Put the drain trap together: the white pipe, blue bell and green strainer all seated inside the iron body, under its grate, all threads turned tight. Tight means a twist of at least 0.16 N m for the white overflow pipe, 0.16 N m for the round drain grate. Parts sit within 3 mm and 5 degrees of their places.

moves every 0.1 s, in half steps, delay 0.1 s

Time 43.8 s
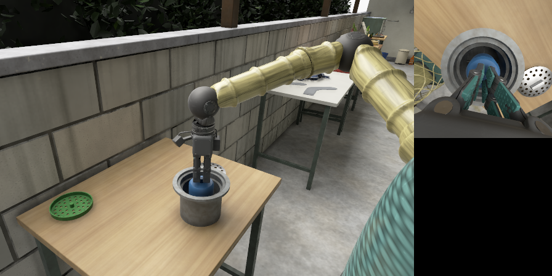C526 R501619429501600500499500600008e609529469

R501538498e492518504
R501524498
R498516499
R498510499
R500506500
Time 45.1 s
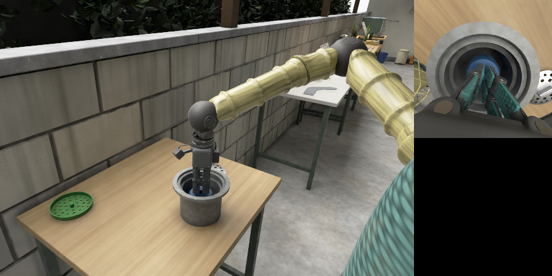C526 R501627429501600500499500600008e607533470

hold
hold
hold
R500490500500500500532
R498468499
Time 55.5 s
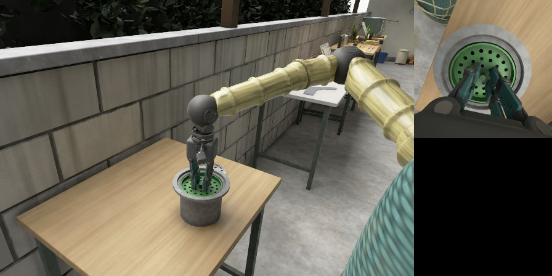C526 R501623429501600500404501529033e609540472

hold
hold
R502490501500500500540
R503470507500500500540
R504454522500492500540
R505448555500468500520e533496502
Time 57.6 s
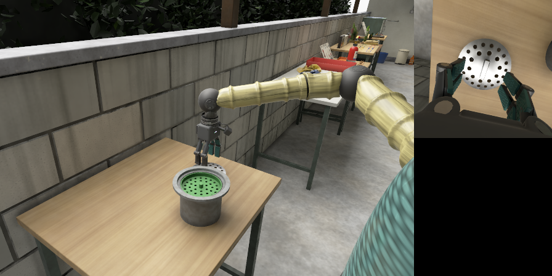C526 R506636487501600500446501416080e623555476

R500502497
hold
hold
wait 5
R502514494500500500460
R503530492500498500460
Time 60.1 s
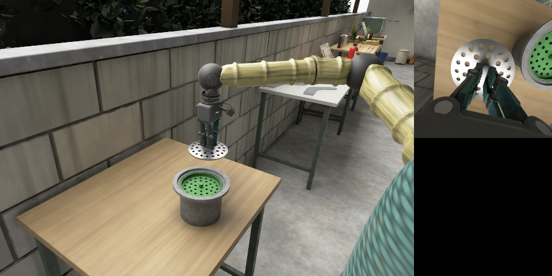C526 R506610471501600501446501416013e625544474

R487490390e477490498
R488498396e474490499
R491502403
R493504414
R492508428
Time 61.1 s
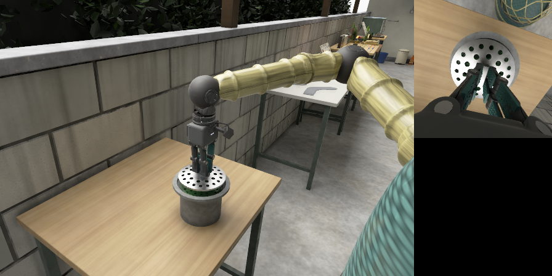C526 R501611429501600500447501415013e611539472

R500502500
R500500500
hold
hold
R501502498
R501508498
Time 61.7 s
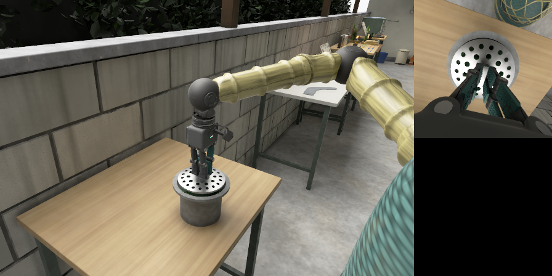C526 R501612428501600500447501416013e611539472

R500510500
R498510499
R498508499
R501506498
hold
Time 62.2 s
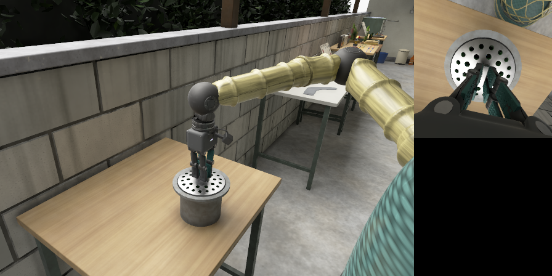C526 R501614428501600500447501416013e611540473

hold
R501496498
R501488498
R501486498
hold
hold
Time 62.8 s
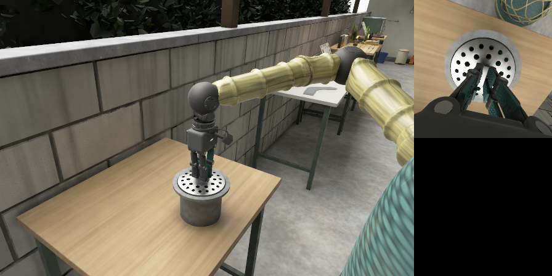C526 R501614428501600500447501416013e611540472

hold
hold
hold
hold
R498496499
R498498499
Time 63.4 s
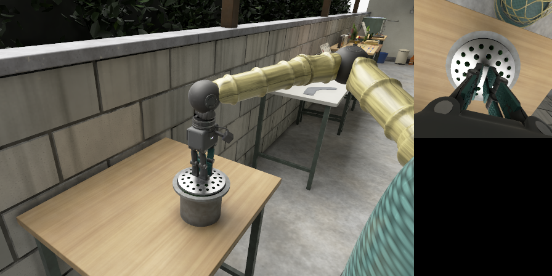C526 R501613428501600500447501416013e611539472

R498504499
R500508500
R500508500
R500504497
R498504499
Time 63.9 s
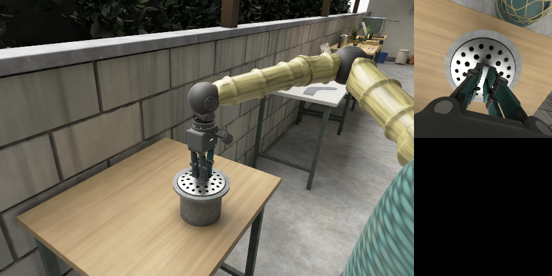C526 R501614428501600500447501415013e611540472

hold
hold
R498504499500542500500e502504501
R498504499500582500500
R498504499500596500500e501490498
R498504499500600500500
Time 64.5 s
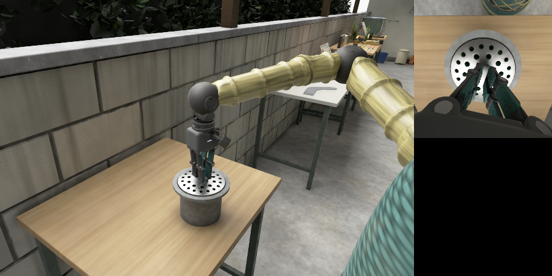C526 R501614428501600500418501442013e611539472

R498504499500600500500e500490497
R498504499500598500500
R498504499500598500500e500488497
R498504499500600500500
R498504499500598500500e498486496
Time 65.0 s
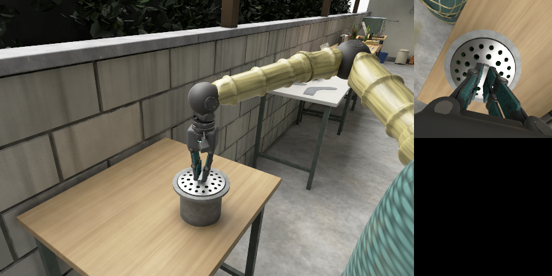C526 R501615428501600500405501531013e611535471

R498504499500598500500
R498504499500598500500e498486496
R498504499500598500500
R498504499500600500500e498486496
R498504499500598500500
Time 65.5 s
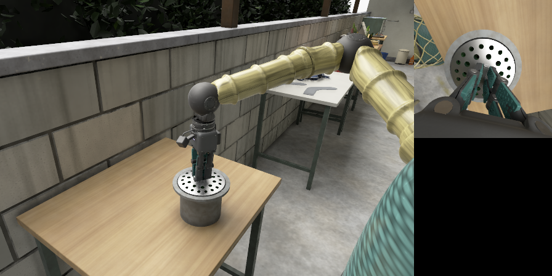C526 R501615429501600500468500595013e610530470

R498502499500598500500e497482493
R498502499500596500500
R498502499500578500500e496488495
R498504499500556500540
R498504499500530500540
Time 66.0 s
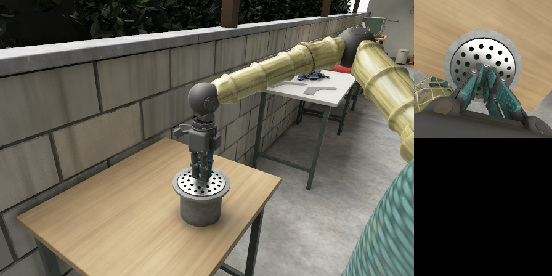C526 R501615429501600500551499586015e609526468

R500504497500502500540
R501500498500460500536
R500500500500422500500e504520508
R500500500500404500500
R500500500500402500500e504522508
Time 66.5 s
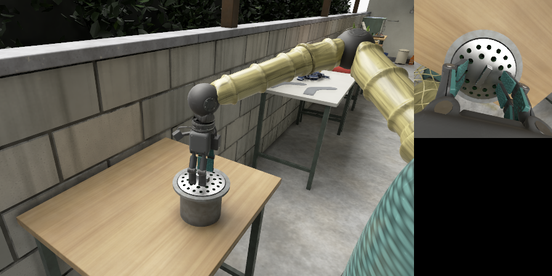C526 R501615428501600500518500598070e609527468

R501498498500402500500
R500500497500402500500e503518507
R498500499500402500500e501524508
R500500500500404500500
R502500501500404500500e504516505
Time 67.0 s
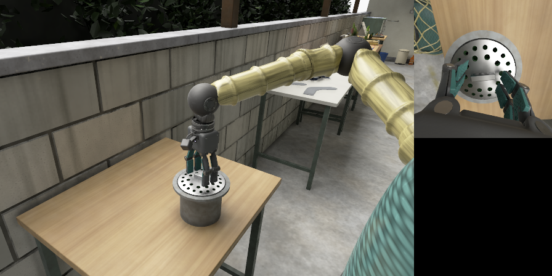C526 R501615428501600500426501567070e610533471

R500498500500402500500
R498500499500402500500e501518506
R498502499500402500500
R500500500500402500500e499518504
R501498498500402500500
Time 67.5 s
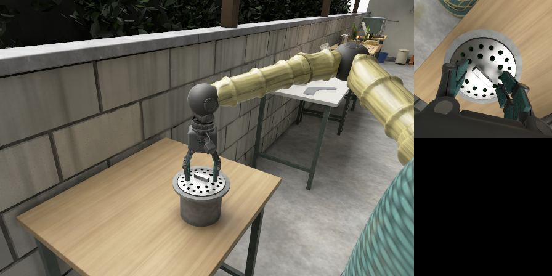C526 R501615429501600500402501481070e611537472

R501500498499402502500e502518504
R498500499499406502460
R500500500502424501460e500512503
R500500500502446501460
R498500499500470500460
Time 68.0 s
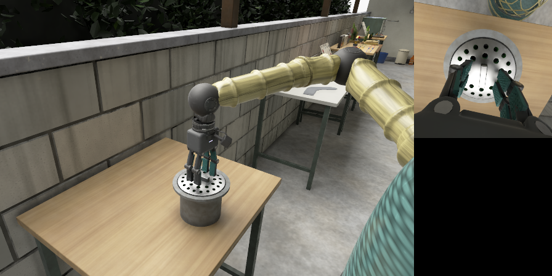C526 R501615428501600500439501421044e611540473

R498500499500490500468
hold
hold
hold
hold
R501500498500542500500e498500499
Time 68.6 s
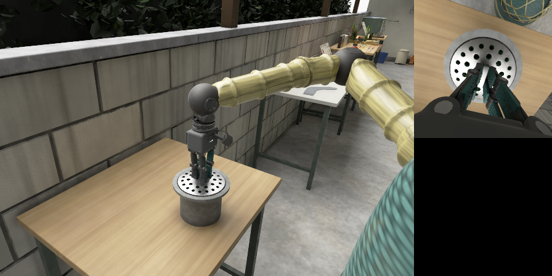C526 R501615429501600500446501416013e611541473

R501500498500582500500
R500500497500598500500e500486497
R500500497500596500500
R500500497500596500500e498486496
R500500497498598499500
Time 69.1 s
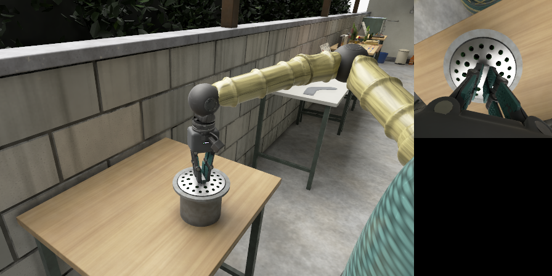C526 R501615429501600500403501477013e611538472

R500500497498598499500e498488496
R500500497498596499500
R500500497498596499500e498486496
R500500497498598499500e500488497
R498500499500598500500
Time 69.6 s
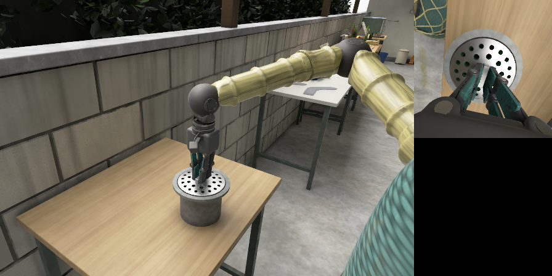C526 R501615429501600501423500564013e610534471

R498500499500598500500e499482494
R498500499500598500500e500490497
R498500499500596500500
R498500499500598500500e497480493
R498500499500594500500
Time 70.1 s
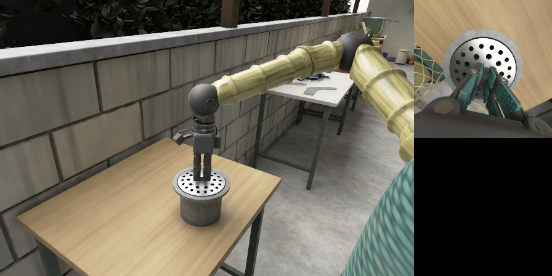C526 R501616429501600500505499600013e610529469

R498500499499576502500e499486494
R498500499500556500540
R498500499500530500540
R498500499499500502540
R500498500499458502540e505516506
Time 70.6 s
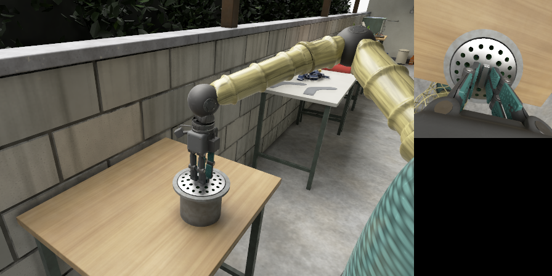C526 R501616428501600500554499584036e609525468

R500498500500422500521
R500500500500406500500e500524507
R498500499500402500500
R501500498500402500500e503522507
R500500500500402500500
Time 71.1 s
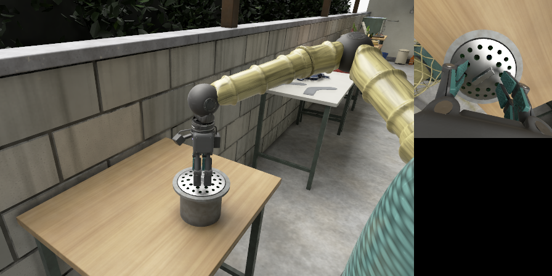C526 R501615428501600500481500598070e610529469

R500500500500402500500e503520507
R498498499502402501500
R501500498502402501500e501520506
R500500500500404500500
R500500500500404500500e505518506
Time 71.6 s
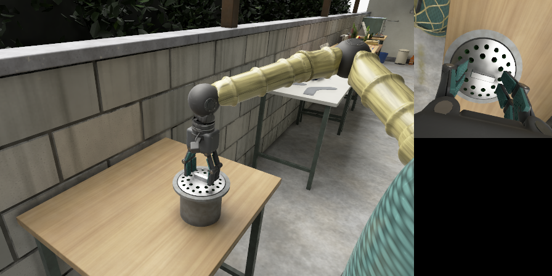C526 R501615428501600500410500544070e610534471

R498500499500402500500
R500500497500402500500e499516504
R500500497500402500500
R500500500500402500500e502516504
R500498500500406500460
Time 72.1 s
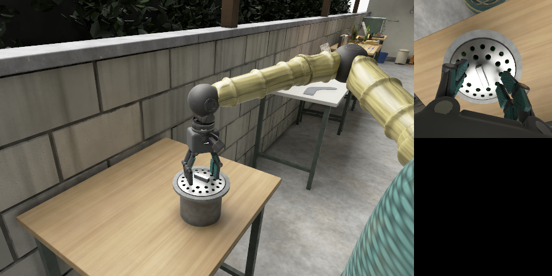C526 R501616428501600500411501455070e611538472

R500500500500424500460e502514504
R500500500500444500460
R500500500500470500460
R498500499500492500470
hold
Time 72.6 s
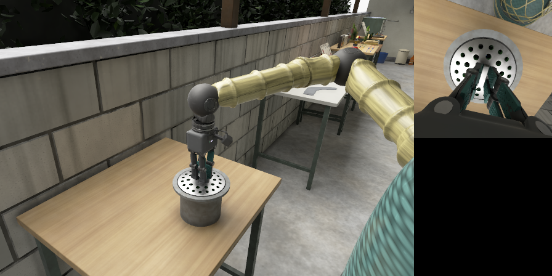C526 R501616429501600500446501416013e611541473

R498500499500500500500
hold
hold
R501500498500542500500e504498501
R501500498500582500500
R500500497500596500500e500488497
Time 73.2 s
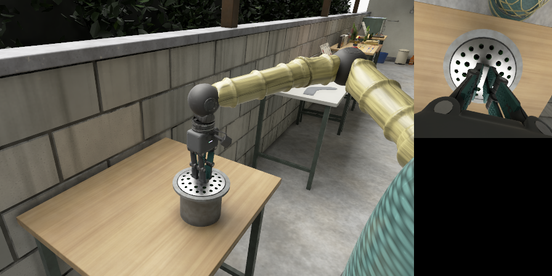C526 R501616429501600500423501436013e611540472

R500500497500598500500
R498500499500598500500e500488497
R500500497500596500500
R498500499500596500500e498486496
R498500499500598500500
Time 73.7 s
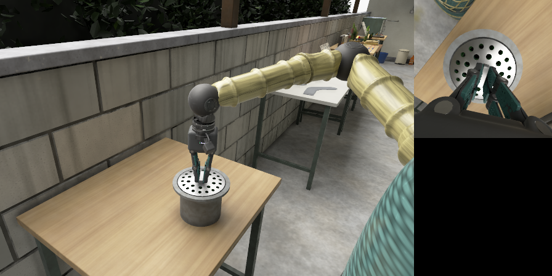C526 R501616429501600500401501514013e611537472

R498500499500598500500e498486496
R498500499500598500500
R498500499500596500500e496486495
R498500499500596500500
R498500499498598499500e498488496
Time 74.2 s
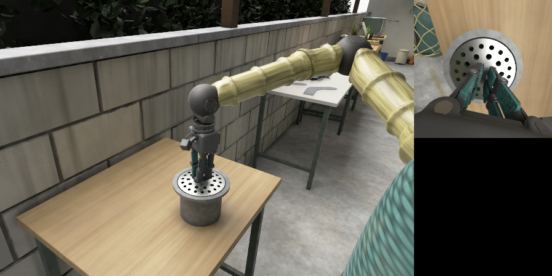C526 R501616429501600500451500587013e610532470

R498500499498598499500
R498500499500598500500e499482494
R498500499500594500500
R498500499500576500500e496486495
R498500499500554500540
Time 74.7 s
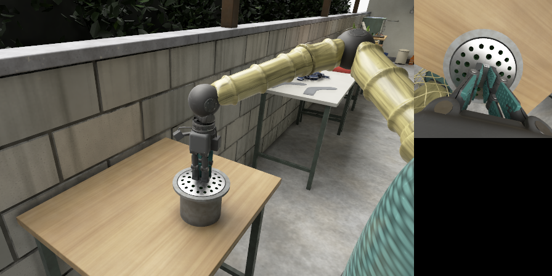C526 R501616429501600500543500590013e610526468

R498500499500528500540
R498500499500502500540
R500500500500460500540e502514504
R500500500500422500519
R500500500500404500500e504522508
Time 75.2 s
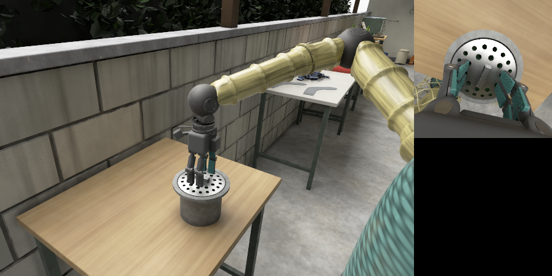C526 R501616428501600500536500593070e609527468

R498498499500402500500
R501500498500402500500e504520508
R501500498500402500500e504522508
R500500500500402500500
R500500500500402500500e501518506
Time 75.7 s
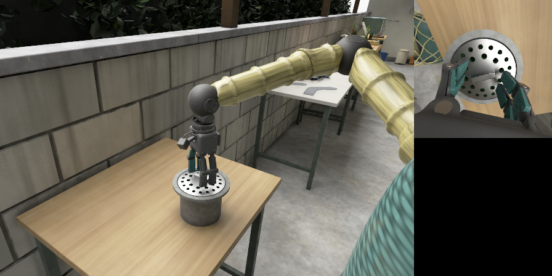C526 R501616428501600500447501585070e610532470

R498498499502404501500
R500500500502402501500e505518506
R501500498500402500500
R501502498500404500500e499520504
R498498499500404500500
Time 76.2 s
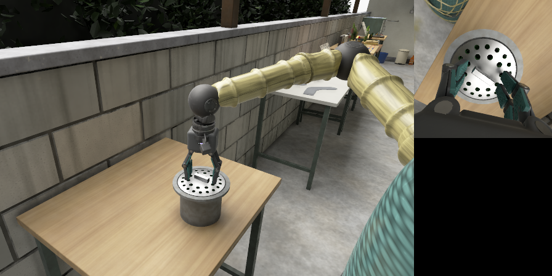C526 R501616429501600500400501509070e611536471

R498500499500402500500e499516504
R498500499500402500500
R500500500500406500460e502516504
R500498500500422500460
R501500498500444500460
